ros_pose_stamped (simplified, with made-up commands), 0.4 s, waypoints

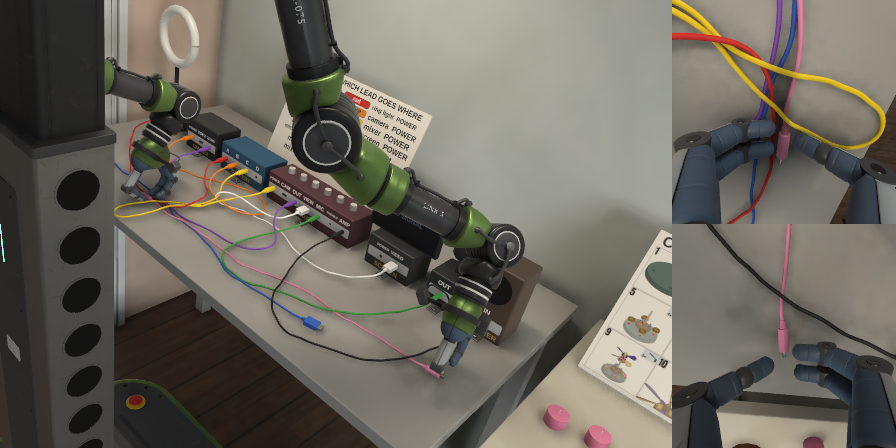R 311 -547 26, 0 0 -100, 98 20 0, 18, tips 0 -18 130, 12 17 131, -12 17 131. L 224 212 3, 0 0 -100, -100 -7 0, 18, tips 0 18 130, 12 -17 130, -12 -17 130. Base. Camera -494 -842 742, 70 51 -50, 66 -73 18
right_pose: {position: {x: 0.3107, y: -0.5474, z: 0.0257}, orientation: {x: 0.631, y: 0.776, z: 0.000, w: 0.000}}
right_gripper: {position: 0.0177}
right_thumb: {thumb_x: 0.0000, thumb_y: -0.0182, thumb_z: 0.1297}
right_index: {index_x: 0.0115, index_y: 0.0165, index_z: 0.1307}
right_middle: {middle_x: -0.0115, middle_y: 0.0166, middle_z: 0.1305}
left_pose: {position: {x: 0.2245, y: 0.2115, z: 0.0028}, orientation: {x: 0.730, y: -0.684, z: 0.000, w: 0.001}}
left_gripper: {position: 0.0176}
left_thumb: {thumb_x: 0.0000, thumb_y: 0.0180, thumb_z: 0.1296}
left_index: {index_x: 0.0115, index_y: -0.0167, index_z: 0.1305}
left_middle: {middle_x: -0.0115, middle_y: -0.0167, middle_z: 0.1302}
base: {forward: 0.0000, left: 0.0000, turn_left: 0.000}

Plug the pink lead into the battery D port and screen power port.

right_pose: {position: {x: 0.3076, y: -0.5315, z: 0.0112}, orientation: {x: 0.642, y: 0.767, z: 0.000, w: 0.000}}
right_gripper: {position: 0.0176}
right_thumb: {thumb_x: 0.0000, thumb_y: -0.0180, thumb_z: 0.1296}
right_index: {index_x: 0.0115, index_y: 0.0168, index_z: 0.1308}
right_middle: {middle_x: -0.0115, middle_y: 0.0170, middle_z: 0.1310}
left_pose: {position: {x: 0.2237, y: 0.2131, z: -0.0019}, orientation: {x: 0.730, y: -0.684, z: 0.001, w: 0.002}}
left_gripper: {position: 0.0181}
left_thumb: {thumb_x: 0.0000, thumb_y: 0.0182, thumb_z: 0.1295}
left_index: {index_x: 0.0115, index_y: -0.0164, index_z: 0.1305}
left_middle: {middle_x: -0.0115, middle_y: -0.0171, middle_z: 0.1301}
base: {forward: 0.0000, left: -0.0001, turn_left: 0.000}
